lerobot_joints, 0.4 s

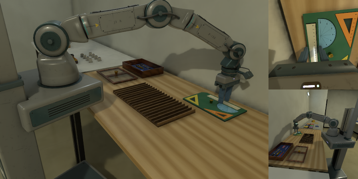R joints 37 73 -8 47 8 61 61, 596 -447 20, 0 0 -100, -97 25 0, 34. Torso joints 516. Base. Camera -284 -718 437, 67 63 -41, 69 -73 0
{"j1.pos": 36.8, "j2.pos": 72.9, "j3.pos": -7.8, "j4.pos": 46.8, "j5.pos": 8.4, "j6.pos": 60.6, "j7.pos": 61.3, "grip.pos": 30, "t1.pos": 515.6, "forward.pos": 0.0, "left.pos": 0.0, "turn_left.pos": 0.0}

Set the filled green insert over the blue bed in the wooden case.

{"j1.pos": 36.5, "j2.pos": 71.5, "j3.pos": -8.5, "j4.pos": 47.9, "j5.pos": 9.1, "j6.pos": 61.0, "j7.pos": 64.5, "grip.pos": 30, "t1.pos": 515.7, "forward.pos": 0.1, "left.pos": 0.0, "turn_left.pos": 0.0}
